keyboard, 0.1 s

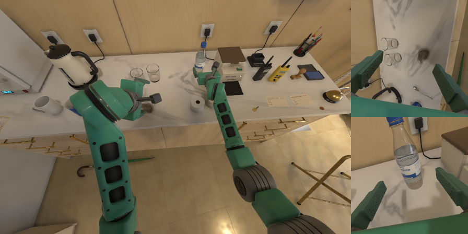R 167 535 586, -8 31 95, 100 0 8, 104. L -119 394 280, 10 77 63, -17 64 -75, 104. Base. Camera 652, 0 90 45, 100 0 0

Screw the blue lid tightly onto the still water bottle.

esc
